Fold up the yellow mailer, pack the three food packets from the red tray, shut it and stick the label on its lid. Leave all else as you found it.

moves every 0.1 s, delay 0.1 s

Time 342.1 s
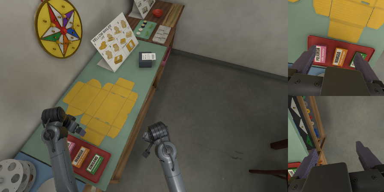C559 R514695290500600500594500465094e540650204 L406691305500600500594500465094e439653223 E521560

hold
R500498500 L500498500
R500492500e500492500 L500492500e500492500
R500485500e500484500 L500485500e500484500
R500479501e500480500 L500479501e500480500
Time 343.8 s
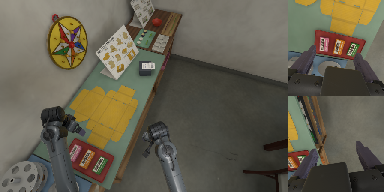C560 R514694292500600500594500465094e540649206 L406690307500600500594500465094e439652225 E521560

hold
hold
hold
hold
R509508493 L518510495
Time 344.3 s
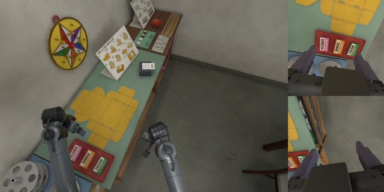C559 R513695290500600500593500464094e539651204 L405691307500600500593500464094e438653224 E521560

R518517485 L536519490
R523522481500500501500 L544524487499500499500
R520521483 L542523489
R519520484 L541522490
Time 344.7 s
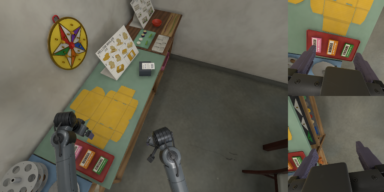C559 R521702284499600500593501464094e541652195 L420699303500600499593499464094e437652214 E521560

R520521483 L542522489500500499500
R520521483 L543523489
R520520484501500501500 L542522490
R520520483 L542522489500500498500
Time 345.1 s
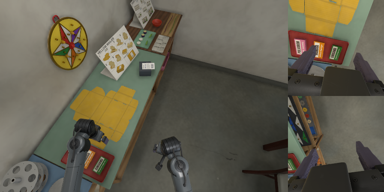C559 R529712277499600500593501464094e544653186 L439709298501600499593499464094e431651208 E521560

R520520483 L542523489
R521520483 L543523490
R520520483500500501500 L542522490
R520521483 L542522489500500499500
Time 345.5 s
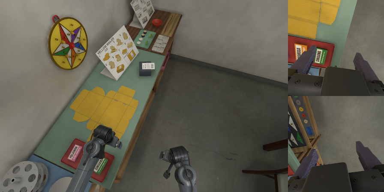C559 R537719270498600501593502464094e545653180 L455718293502600499593498464094e427651209 E521560

R520521483 L542522489
R521520483 L542522490500500498500
R519518485501500501500 L539520490
R511512491 L524512494
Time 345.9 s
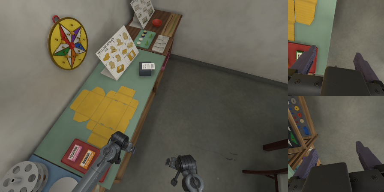C559 R547730262497600501593503464094e545653173 L476730288503600499593496464094e427652216 E521560

R503504497 L507504498
hold
hold
hold
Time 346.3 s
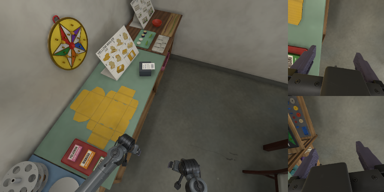C559 R549732260496600502593504464094e545653172 L480732287504600499593496464094e427652216 E521560

B502499504
B506497510
B511495517
B516493524
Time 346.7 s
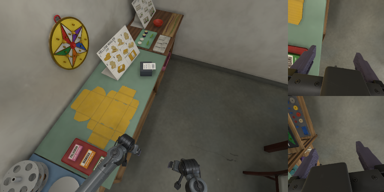C559 R549732262496600502594504465094e547653175 L480732287504600499594496465094e428652217 E521560

B521492530
B525490537
B529488543
B533487549
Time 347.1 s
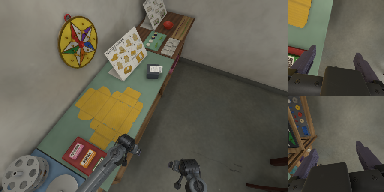C560 R547733262496600502594504467094e547654177 L477733287504600499594496467094e427654215 E521560

B536486555
B539484560
B543483564
B546483568
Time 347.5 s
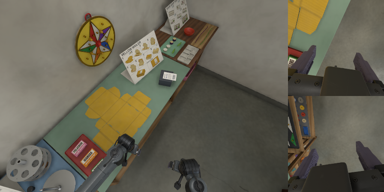C558 R552730271496600501596504472094e558651187 L481730291504600499596496472094e436651217 E521560

B549482572
B551481576
B552481578
B553481580
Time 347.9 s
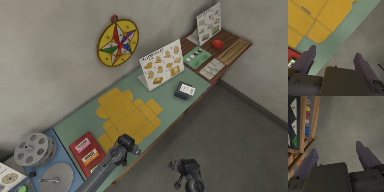C560 R547730265496600501595504471094e552651181 L477730286504600499596496471094e430650213 E521560

L499500501 B554480581
B556480583
B556480583
B555480583
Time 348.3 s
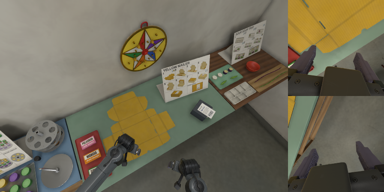C560 R551731270496600501596504471094e556652187 L480731291504600499596496471094e434652218 E521560

B554480581
B554480580
B553480578
B551481576
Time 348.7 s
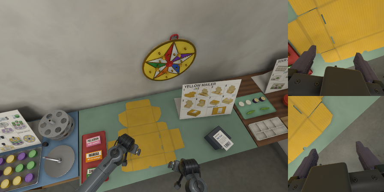C559 R551732273496600501596504471094e556652189 L480732294504600499596496471094e434652221 E521560

B548482572
B545483568
B543484564
B540485559
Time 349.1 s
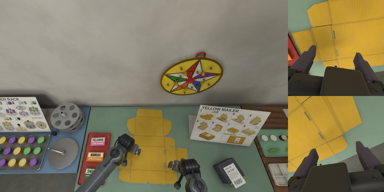C559 R549732266496600501595504469094e551653182 L479732289504600499595496469094e430652216 E521560

B536486554
B532487549
B528488543
B524490537
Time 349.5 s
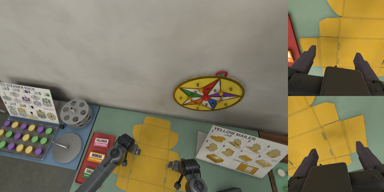C559 R547731264496600501594504467094e545652176 L477731288504600499594496467094e426652216 E521560

B520492530
B515494523
B511495517
B506497510
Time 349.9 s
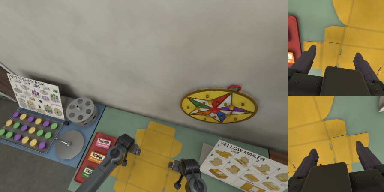C560 R547732259496600502594504467094e546653172 L477732284504600499594496467094e427652211 E521560

hold
hold
hold
hold
